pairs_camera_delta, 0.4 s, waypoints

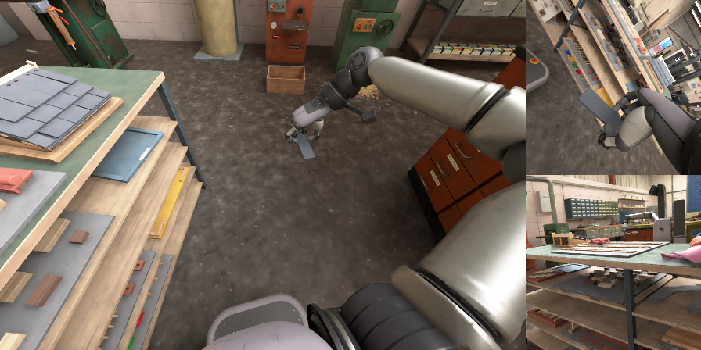R 97 -84 513, -3 59 81, -99 12 -12, 14, tips 13 21 91, 14 56 92, 6 37 53, -8 36 47. Base. Head -14 53. Camera 1210, 0 -61 -80

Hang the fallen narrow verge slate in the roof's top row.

position x=+0 y=-27 z=-35 grip=-14 thumb thumb_x=+0 thumb_y=+11 thumb_z=-5 index index_x=+2 index_y=-13 index_z=-6 middle middle_x=+0 middle_y=+0 middle_z=+0 ring ring_x=+0 ring_y=+0 ring_z=+0 | base forward=+0 left=+0 turn_left=+0.0
